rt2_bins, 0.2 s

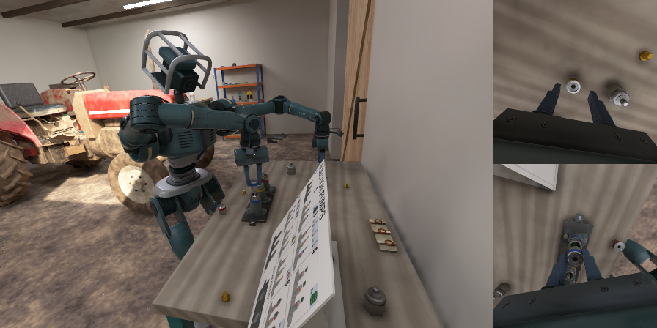R 424 1 137, 1 0 -100, -57 -82 0, 29. L 446 446 68, 0 0 -100, 56 -83 0, 52. Base. Camera 961 -543 495, -67 65 -35, 71 69 -9

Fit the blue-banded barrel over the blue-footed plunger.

0 127 128 124 128 128 128 199 128 128 128 128 128 128 134 128 128 128
